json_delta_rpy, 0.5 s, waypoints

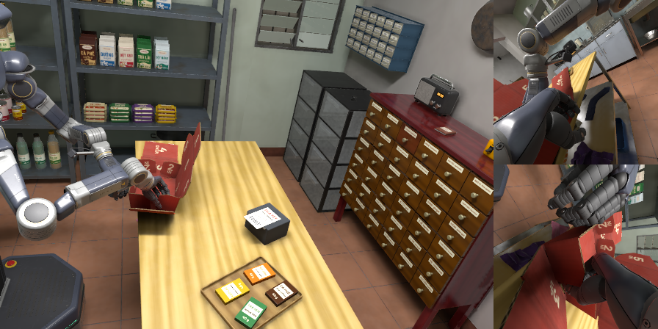R 586 -164 858, 54 -10 -83, -8 98 -17, 0, tips 22 38 124, 20 50 125, 5 46 122, -11 45 120, -27 49 110. L 426 -114 864, 18 -33 -93, -44 82 -37, 30, tips 15 -24 124, 21 -69 125, 4 -69 125, -13 -69 122, -27 -72 109. Base. Camera 506 -1276 1727, 28 81 -51, 96 -24 15

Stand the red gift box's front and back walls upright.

{"right": {"position": {"x": -0.9, "y": 0.1, "z": -0.8}, "rotation": {"roll": 0.1, "pitch": 0.1, "yaw": -0.2}, "thumb": {"thumb_x": 2.1, "thumb_y": 24.1, "thumb_z": -10.1}, "index": {"index_x": -0.3, "index_y": -18.1, "index_z": -9.3}, "middle": {"middle_x": 0.0, "middle_y": -4.4, "middle_z": -2.4}, "ring": {"ring_x": 0.0, "ring_y": 0.1, "ring_z": 0.0}, "little": {"little_x": 0.3, "little_y": 0.6, "little_z": -0.1}}, "left": {"position": {"x": 9.3, "y": -1.1, "z": 4.4}, "thumb": {"thumb_x": 0.0, "thumb_y": -0.7, "thumb_z": 0.0}, "index": {"index_x": 0.0, "index_y": 0.5, "index_z": 0.3}, "middle": {"middle_x": 0.0, "middle_y": -0.2, "middle_z": 0.1}, "little": {"little_x": -1.8, "little_y": -0.8, "little_z": 0.0}}}
